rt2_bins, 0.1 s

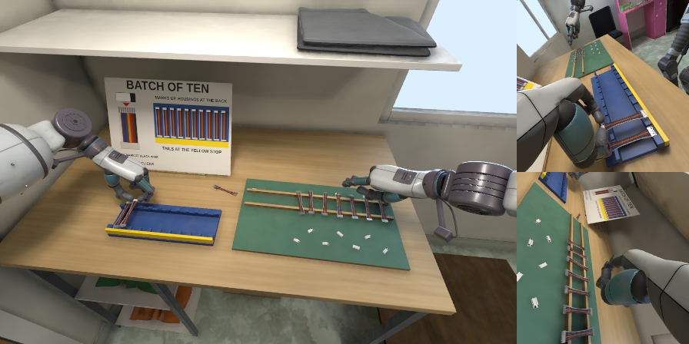R 643 -323 92, 41 -10 -91, 57 80 18, 0, tips 44 96 117, 40 136 149, 7 50 80. L 659 356 44, -17 -3 -99, 4 100 -3, 3, tips 24 -40 134, 27 -72 136, 9 -55 78. Base. Head 0 46. Camera 203 0 631, 70 0 -72, 0 -100 0

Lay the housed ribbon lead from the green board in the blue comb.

0 128 128 128 128 128 128 255 128 128 128 128 128 128 128 128 128 128 128 125 131 129 130 254 128 128 128 128 128 128 128 128 128 128 128 128 128 128
